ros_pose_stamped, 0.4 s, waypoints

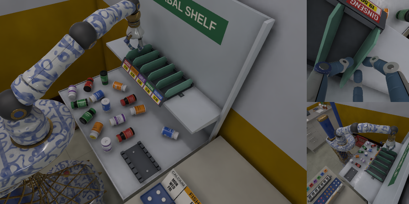R 686 175 1023, 13 2 -99, 1 100 2, 20, tips 0 -18 147, 16 9 147, -16 9 146. Base. Camera 142 -658 1728, 42 50 -76, 81 -59 5
pose: {position: {x: 0.6857, y: 0.1752, z: 1.0229}, orientation: {x: 0.005, y: 0.998, z: 0.011, w: 0.067}}
gripper: {position: 0.0205}
thumb: {thumb_x: 0.0000, thumb_y: -0.0182, thumb_z: 0.1470}
index: {index_x: 0.0160, index_y: 0.0093, index_z: 0.1468}
middle: {middle_x: -0.0155, middle_y: 0.0092, middle_z: 0.1463}
base: {forward: 0.0000, left: 0.0000, turn_left: 0.000}

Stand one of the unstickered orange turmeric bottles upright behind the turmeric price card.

pose: {position: {x: 0.6803, y: 0.1784, z: 1.0455}, orientation: {x: 0.002, y: 0.997, z: 0.029, w: 0.070}}
gripper: {position: 0.0203}
index: {index_x: 0.0159, index_y: 0.0092, index_z: 0.1460}
middle: {middle_x: -0.0161, middle_y: 0.0095, middle_z: 0.1463}
base: {forward: 0.0002, left: 0.0001, turn_left: 0.000}
